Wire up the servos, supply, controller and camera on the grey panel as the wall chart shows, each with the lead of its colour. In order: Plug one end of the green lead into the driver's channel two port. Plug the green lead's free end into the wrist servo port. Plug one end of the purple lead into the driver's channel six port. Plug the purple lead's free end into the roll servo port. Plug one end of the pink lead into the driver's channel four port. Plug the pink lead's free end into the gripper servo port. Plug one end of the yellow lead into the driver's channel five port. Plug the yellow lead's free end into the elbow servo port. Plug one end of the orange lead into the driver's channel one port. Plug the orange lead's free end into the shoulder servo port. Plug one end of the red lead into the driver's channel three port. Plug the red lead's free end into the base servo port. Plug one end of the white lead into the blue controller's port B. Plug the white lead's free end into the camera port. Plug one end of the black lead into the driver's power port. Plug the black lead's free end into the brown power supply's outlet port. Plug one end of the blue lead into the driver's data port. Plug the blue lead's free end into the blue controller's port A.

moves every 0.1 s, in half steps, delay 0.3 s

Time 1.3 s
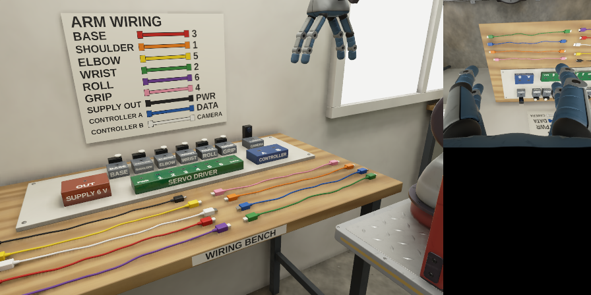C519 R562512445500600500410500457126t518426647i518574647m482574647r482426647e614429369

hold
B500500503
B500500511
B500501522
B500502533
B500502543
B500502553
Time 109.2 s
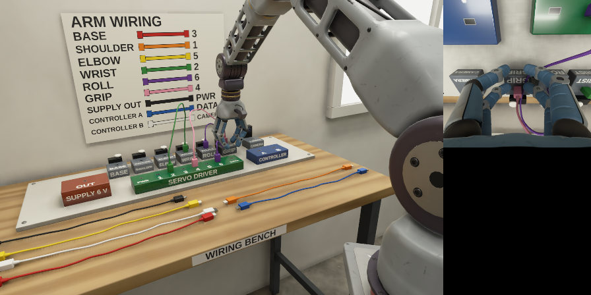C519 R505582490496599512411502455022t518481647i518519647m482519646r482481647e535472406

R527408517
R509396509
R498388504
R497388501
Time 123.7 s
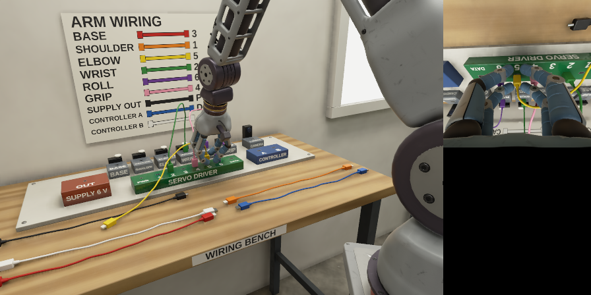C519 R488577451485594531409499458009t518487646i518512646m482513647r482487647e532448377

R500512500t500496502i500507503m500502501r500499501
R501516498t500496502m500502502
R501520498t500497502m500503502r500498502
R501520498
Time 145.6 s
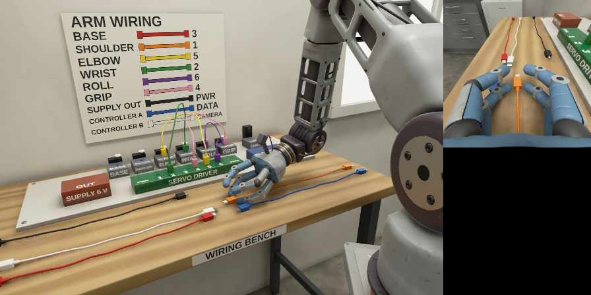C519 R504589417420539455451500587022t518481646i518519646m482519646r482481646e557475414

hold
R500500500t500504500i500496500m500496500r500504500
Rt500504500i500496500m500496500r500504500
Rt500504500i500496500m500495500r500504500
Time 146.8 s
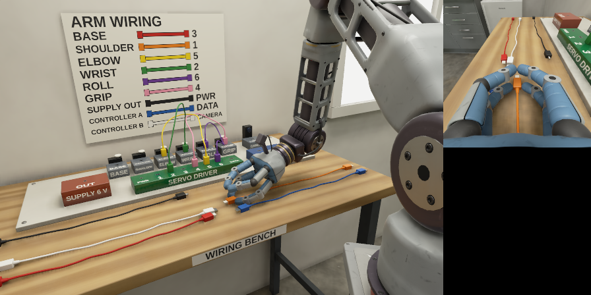C519 R504589417420539455451500587000t518493647i518508647m482516647r482484647e557475414

Rt500514492i500479488m500478489r500521490
Rt500525484i500465475m500464477r500536478
Rt500528481i500462470m500460473r500540473
Rr500539474
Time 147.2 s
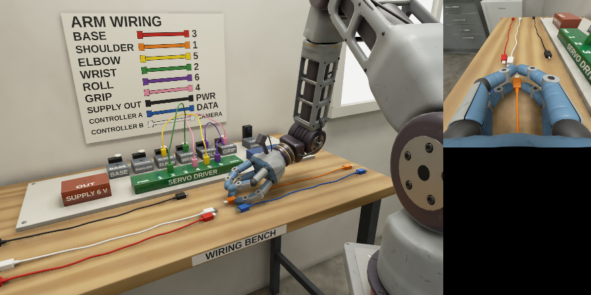C519 R504589417420539455451500587000t518494646i518506646m482514647r482485646e557475414

R498498499502498501500t500526482i500463471
R495486497505496498500
R489472496511492497500
R484462496516488495500i500463472
R479460497520484493500
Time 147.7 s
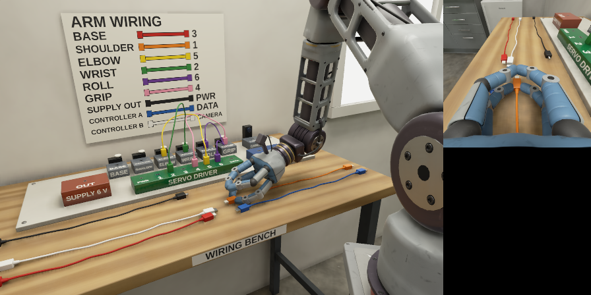C519 R504589417420539455451500587000t518496645i518505645m482512645r482487645e557475413

R474460497525482491500
R469462499528480490500
R468468501530476491500
R468474505530476491500
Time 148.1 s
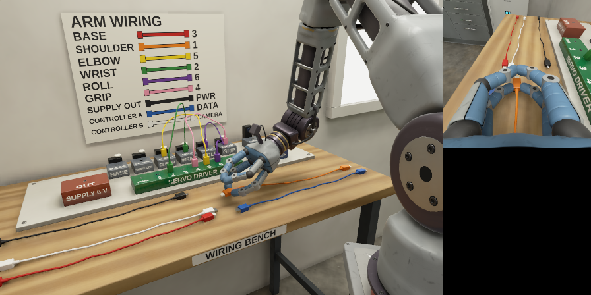C519 R501583417425547453444493582000t518496645i518505645m482512645r482487645e553467407

R468478505531478490500
R469480503531478490500
R470484504531476490500
R471488507531476490500
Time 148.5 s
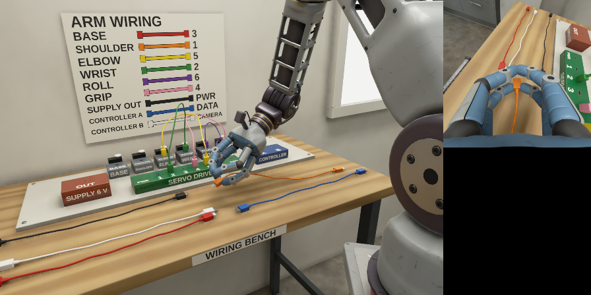C519 R495576417436561453431481570000t518496645i518505645m482512645r482487645e547458397

R469488506530478491500
R469490506530478491500
R472490505531478490500
R472492505531476490500
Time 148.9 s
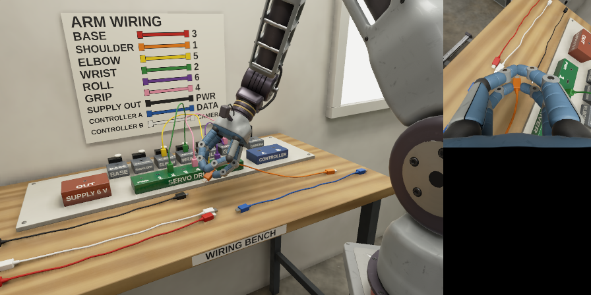C519 R489573418449575459419473552000t518496645i518505645m482512645r482487645e542452388

R470492504531476490500
R470492504531478490500
R471492502533478491500
R474494502532478492500
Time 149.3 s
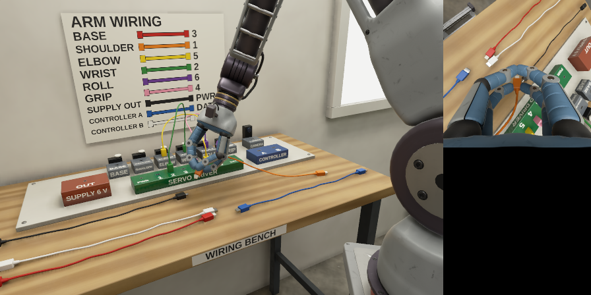C519 R483572420460586469410470531000t518496645i518505645m482512645r482487645e538448381

R475496500530478491500
R475494500531478490500
R474496497531476490500
R475498495531476490500
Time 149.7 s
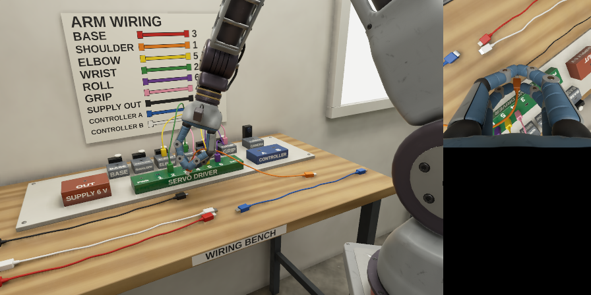C519 R478570421470594484405471509000t518496645i518505645m482512645r482487645e534446374

R475500495531478490500
R475500495531478490500
R472502501531478490500
R466504511531478490500
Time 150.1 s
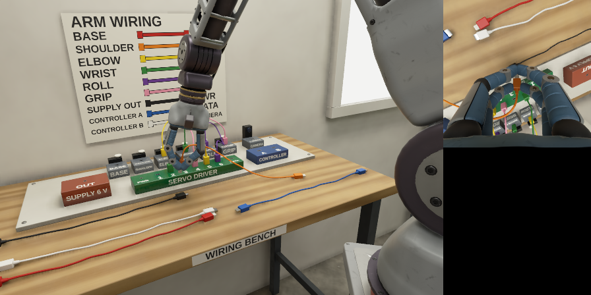C519 R473570421479598500403479487000t518496645i518505645m482512645r482487645e531444367

R456512531530480491500
R447518546524482493500
R453522552516488495500
R464524549511492497500
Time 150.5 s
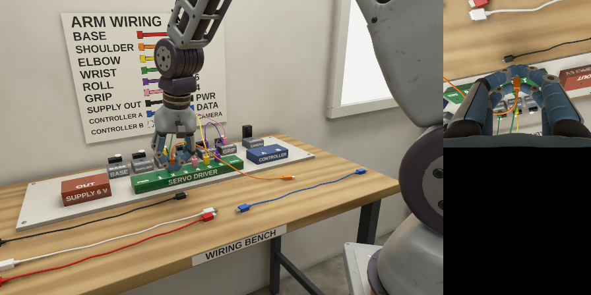C519 R467570422484597519406491468000t518496645i518505645m482512645r482487645e526444363

R477520538
R485516524
R494508511
hold
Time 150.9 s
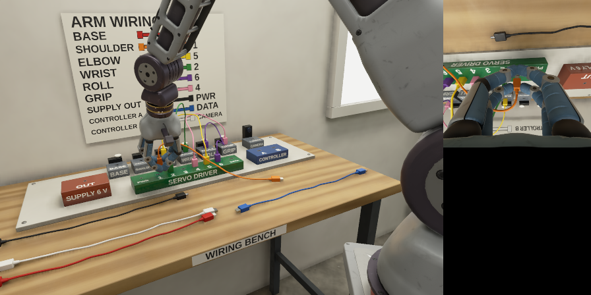C519 R457574432486594530409500458000t518496645i518505645m482512645r482487645e518450368

hold
R500500500
hold
hold
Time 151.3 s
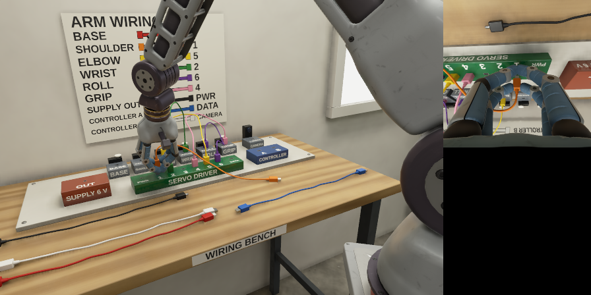C519 R455576436486594531409500458000t518496645i518505645m482512645r482487645e516452370

hold
hold
hold
R500502500
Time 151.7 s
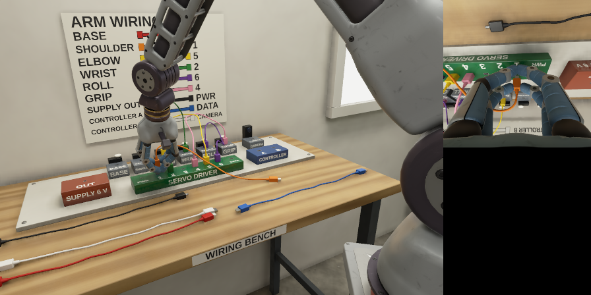C519 R455576436486594531409500458000t518496645i518505645m482512645r482487645e516452370

R500504500
R498508499502500501500
R498510499
R500512500
R502512501
R500512500
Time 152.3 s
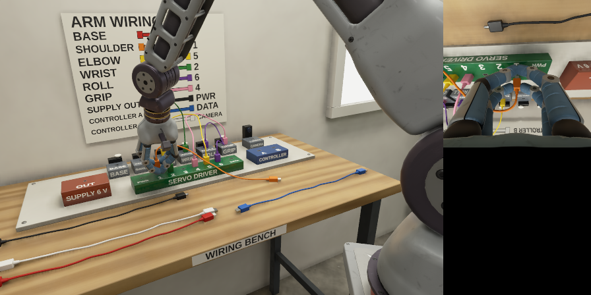C519 R455577436485594531409500458000t518496645i518505645m482512645r482487645e516452370

R501512498
R502512496
R502510496
hold
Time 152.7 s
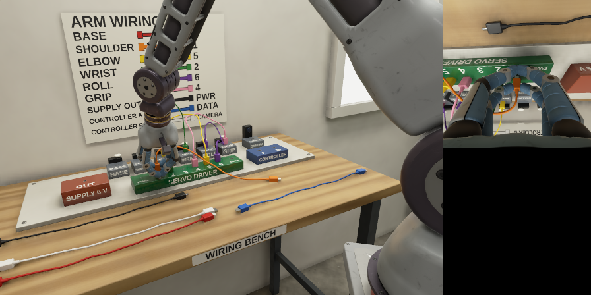C519 R455580436485594532409500458000t518496645i518505645m482512645r482487645e515453371

hold
hold
hold
Rt500524484i500464474m500463476r500537477
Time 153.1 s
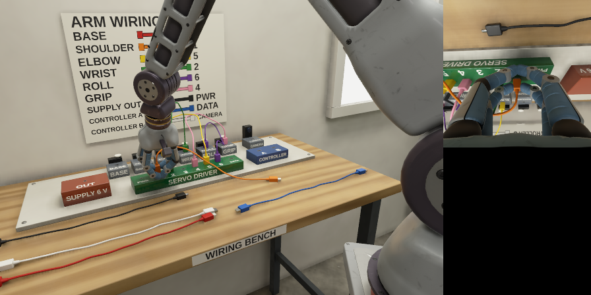C519 R455580435485594532409500458000t518496645i518505645m482512645r482487645e514453371

R500502500t500513492i500478486m500475487r500525488
R499500502t500496499i500500498m500494498r500507498
R499500502t500488501i500511501m500504501r500497501
Rt500489502i500512502m500505501r500497501
R500500500m500505501r500497501
R500498500
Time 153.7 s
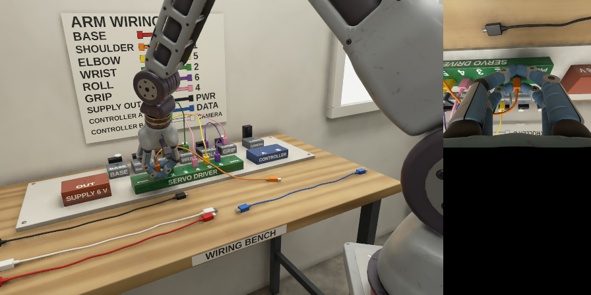C519 R455580435485594532409500458000t518493645i518505644m482513646r482486646e514453371

R500492500m500501500r500498501
R500488500t500502500i500498500m500498500r500500501
R502488501500498500500t500505500i500495500m500495500r500505500
R501490503t500505500
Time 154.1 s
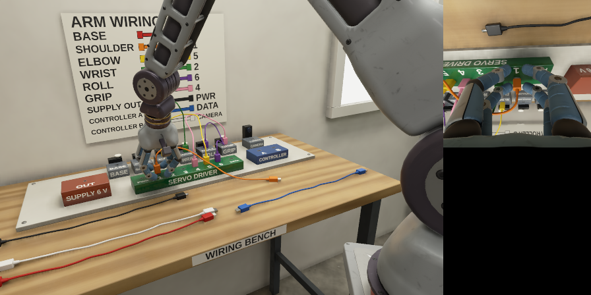C519 R455580435485594531409500458017t518483647i518516647m482518647r482484646e514453371

R499494502t500501500i500499500m500498500r500502499
Rt500507497i500490496m500491496r500510496
R499502502t500501500i500499500m500498500r500501500
R499504502
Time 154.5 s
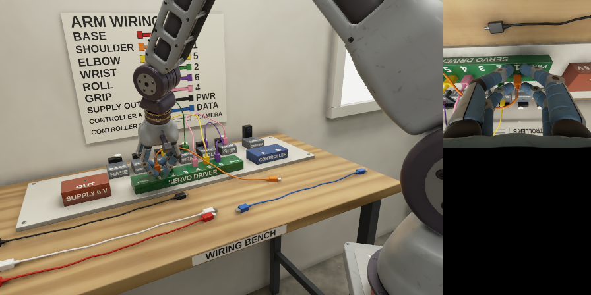C519 R455578436485594531410500457009t518488647i518512647m482514647r482487647e515452370

R499508502
R500512500m500501501
R501516498r500498502
R501520498i500501500
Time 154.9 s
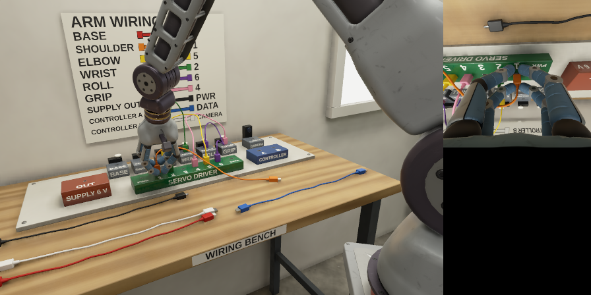C519 R455578436485594532410500457005t518489646i518510646m482511646r482490646e515453370

R501522498r500497502
R501522498
R498526499r500496503
R500500500500500500500
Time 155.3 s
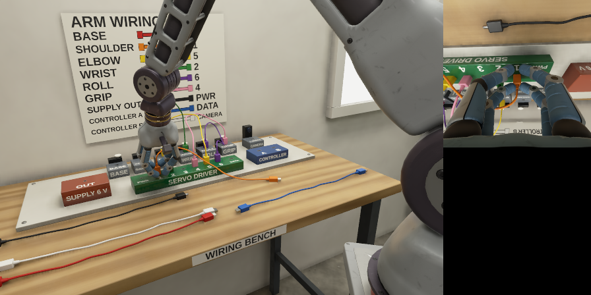C519 R455579436485593532410500457006t518489647i518511647m482512647r482490645e515453371

R500500500498500499500
Rr500496503
Rm500499500r500501500
hold
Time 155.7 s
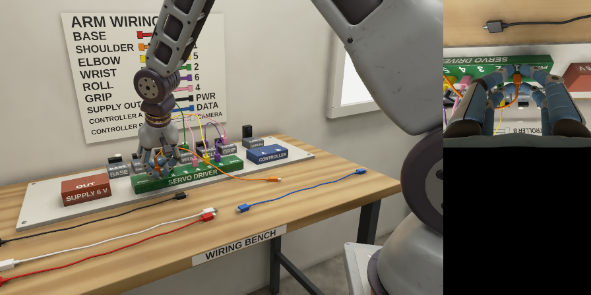C519 R455578436485593533410500457007t518489647i518512647m482512647r482488647e515453370

Rr500502499
Rr500502499
R499500497498500499500t500499500r500502498
R506498485
R515492469t500499500i500501500m500500499
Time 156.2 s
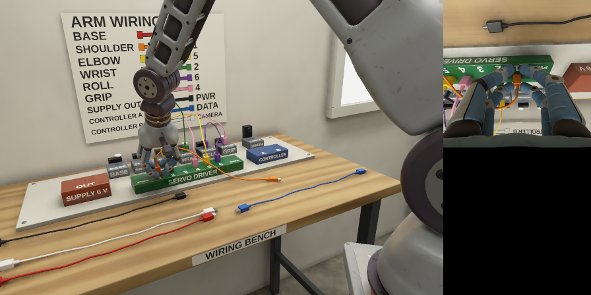C519 R455579436485593532410500457007t518489647i518512647m482512647r482486648e515453371

R525486450498498499500t500497500i500503500m500502499r500499499
R533480440497498496500t500499500i500502500m500501500r500499500
R542472448491492488500t500496500i500504500m500505501r500495501
R546464462484486480500t500499500i500502500m500502501r500498501
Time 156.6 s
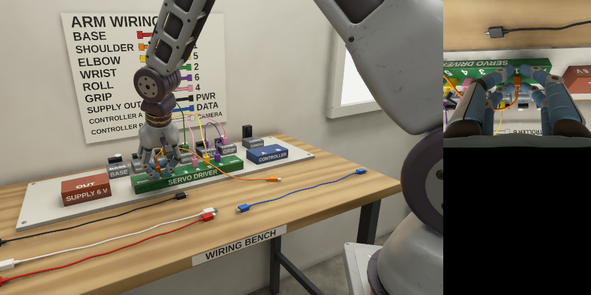C519 R457578433485594532410500457008t518488647i518512647m482512647r482488646e516452369

R547462476479482475500t500496500i500505500m500505500r500495501
R543464487479480472500t500499500i500501500m500501500r500499500
R547472501477480471500t500496500i500504500m500504500r500496500
R549478511479480472500t500499500i500501500m500501500r500499500
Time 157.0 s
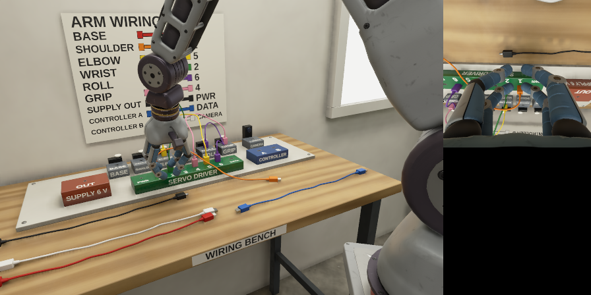C519 R465573422491596526412504452015t518485647i518515647m482515647r482485647e522445363

R552484517479480472500t500496500i500504500m500504500r500496500
R555488521479480472500t500499500i500501500m500501500r500499500
R557492525479482472500t500496500i500504500m500504500r500496500
R556492526480482471500r500496500
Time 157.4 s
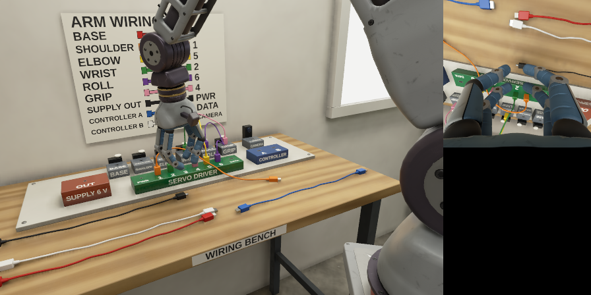C519 R475567421507599511422512439021t518481647i518518647m482518647r482482647e525445364

R555496528480480471500m500503500r500497500
R556496531481480472500
R558498532480482473500
R557500534479482472500
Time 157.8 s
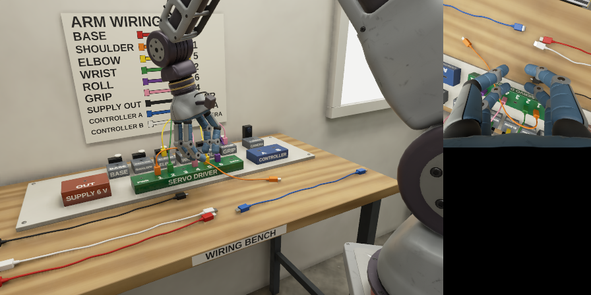C519 R488565425526597498434516427027t518478647i518521647m482521647r482479647e524448370

R557502534480480471500
R556506531481480472500
R557508529481480472500
R557512529479480472500
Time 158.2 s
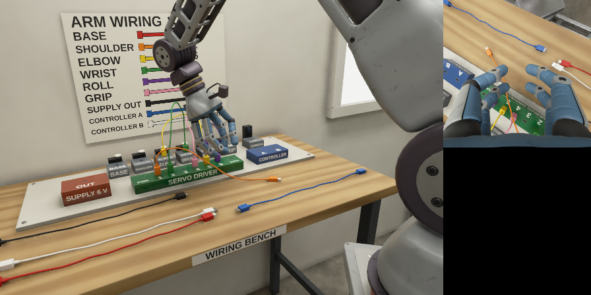C519 R500564432545589489448516416029t518477647i518523647m482523647r482478647e522454378

R555518528479480472500
R552522526481480472500
R549530522483482472500
R547534519484482475500
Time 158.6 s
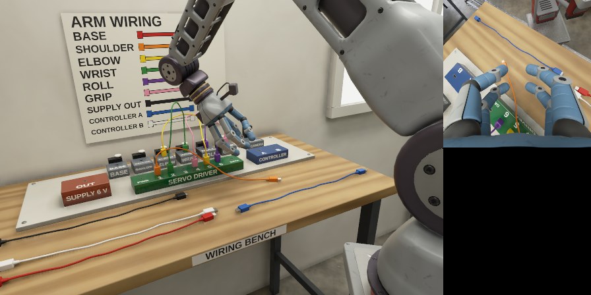C519 R513565438563576485464512408029t518477647i518523647m482523647r482478647e519461386

R539538512485484478500
R528536506487488482500
R519532503491492488500
R513524501495494493500
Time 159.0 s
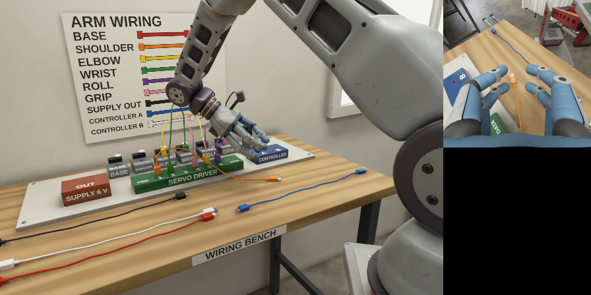C519 R524570443578561485478504403029t518477647i518523647m482523647r482478647e516469394

R507514499497496496500
hold
hold
hold
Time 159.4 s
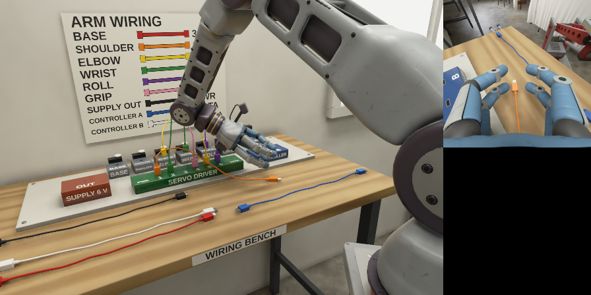C519 R529577443585552486485499401029t518477647i518523647m482523647r482478647e514476398

hold
R504508502500496500500t500502499i500498499m500497499r500503499
R510516503502490501500t500506498i500493498m500492498r500508498
R514522503502488501500t500502499i500498499m500497499r500503499
R514526503502488501500t500505499i500493498m500493498r500507498
R507532504502492501500t500498501i500503501m500503501r500497501
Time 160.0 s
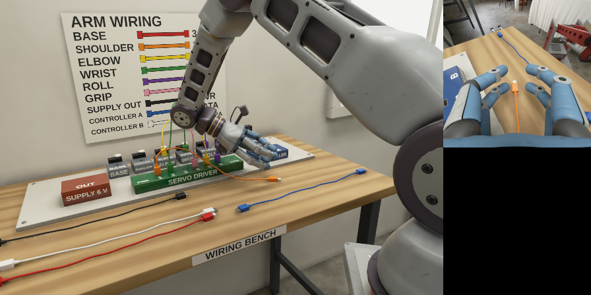C519 R529578444585551488486499401029t518478647i518522646m482522647r482478647e514476398

R502534501
R500530500
R500524500i500502501
R500518500
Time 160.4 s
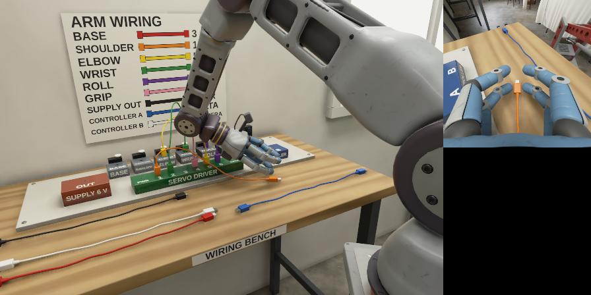C519 R532583444585552495494500400019t518482645i518517645m482516645r482484645e513477398

R500514500r500499500
hold
hold
Rt500501500i500498500m500499500r500501500
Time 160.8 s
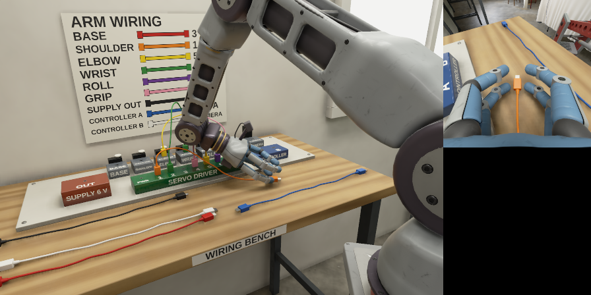C519 R532589444585552495494500400026t518479646i518521647m482520646r482480646e512481400

Rt500504500i500495500m500495500r500505500
Ri500495500
Rt500504500i500495500m500495500r500505500
Rt500504500i500495500m500495500r500505500
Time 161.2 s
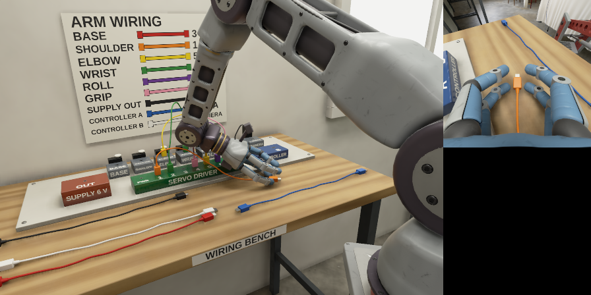C519 R532589444585552495494500400025t518480646i518521647m482520646r482480646e512481400

Rt500504500i500495500m500495500r500505500
Rt500504500i500495500m500499500r500501500
Rt500504501i500495500r500500499
Rt500504500i500495500m500500499r500500499
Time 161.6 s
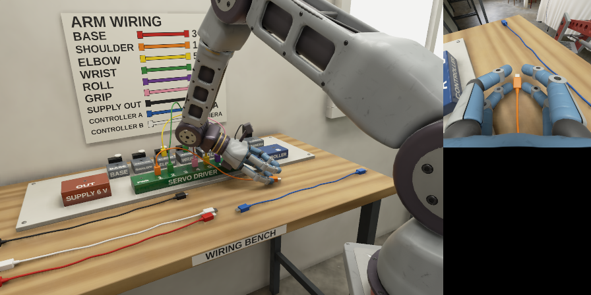C519 R532589444585552495494500400013t518485646i518515647m482515647r482485647e512481400

Rt500505500i500495500
Rt500506500i500495500
Rt500505500i500496500
Rt500506497i500490495m500489496r500511496
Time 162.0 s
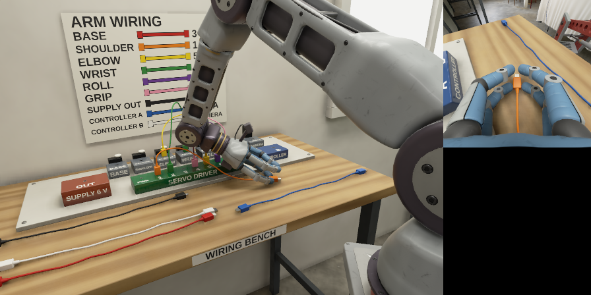C519 R532589444585552495494500400003t518490647i518509647m482515647r482484647e512481400

Rt500515490i500475485m500474488r500525488
Rt500524483i500463473m500462477r500537477
Rt500526482i500462470m500460473r500540474
hold
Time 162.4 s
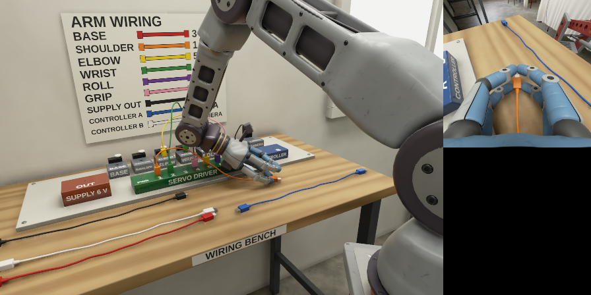C519 R532589444585552495494500400000t518494647i518506647m482514646r482486646e512481400

Rr500539474
hold
R500498500
R496486500503502504500
R491470500507506508500
R487452499510512515500
R482442499511514517500
R478430499514516521500
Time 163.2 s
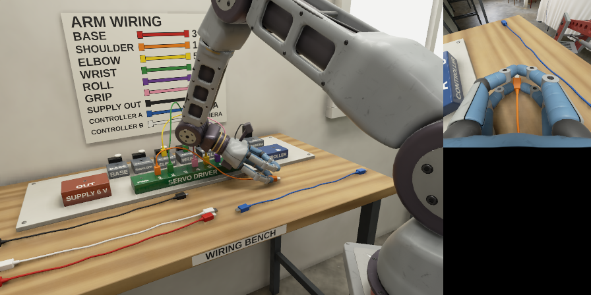C519 R531588444585553495494501400000t518496645i518505645m482512646r482487645e512480400

R476426498516518525500
R475424500519520528500
R474428502519520528500
R474430502518522526500
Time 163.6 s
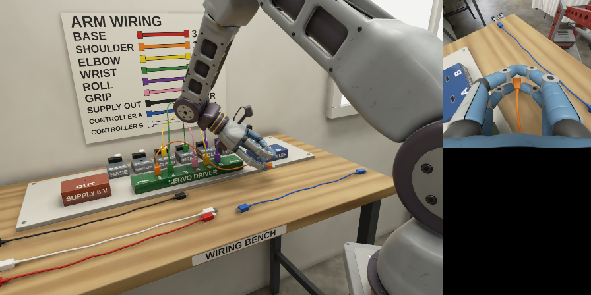C519 R527577444577563492484508402000t518496645i518505645m482512646r482487645e517470394

R474432502518522526500
R472434501517520528500
R472434501519520528500
R472438501519520528500
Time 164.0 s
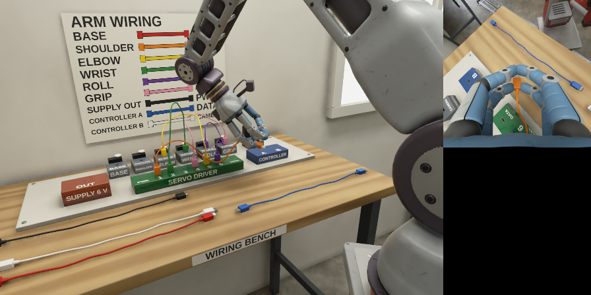C519 R522562444562578492468516407000t518496645i518505645m482512646r482487645e525457386

R471440502517520528500
R466444504517520528500
R462446507519520528500
R458448506519520528500
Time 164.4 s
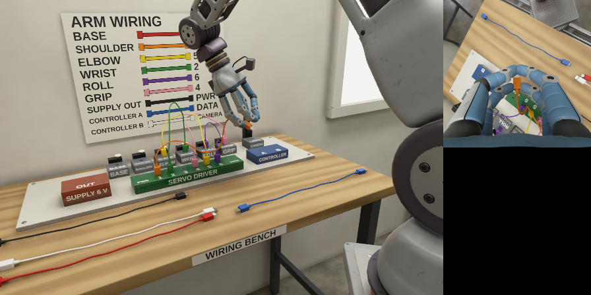C519 R515549445545589495451520415000t518496645i518505645m482512646r482487645e532448377

R452452508517520528500
R442460509517520528500
R435466514520520527500
R424476518520520527500
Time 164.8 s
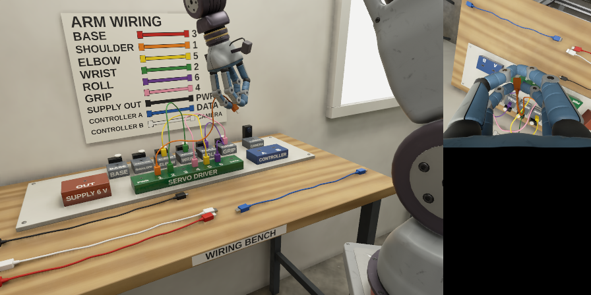C519 R507537446526597502435519426000t518496645i518505645m482512646r482487645e538442370

R413484521517520528500
R402494524515520527500
R398502528516518525500
R393508528515514522500
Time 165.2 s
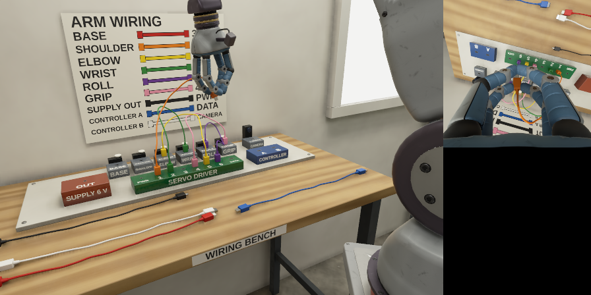C519 R493530449508599513422515439000t518496645i518505645m482512646r482487645e539440366

R394508526513512518500
R394510526510510515500
R395514525509508512500
R396526523507506508500
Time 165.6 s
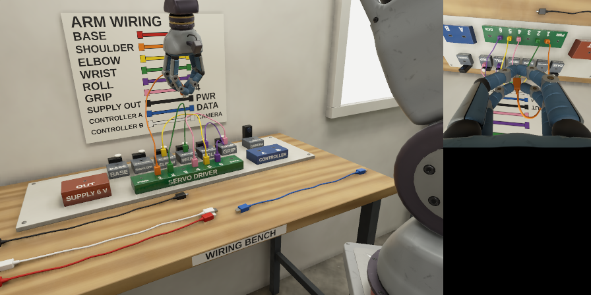C519 R472530455494597524413506451000t518496645i518505645m482512646r482487645e532443368

R402538521503504506500
R421564518
R447586514503500504500
R470602509
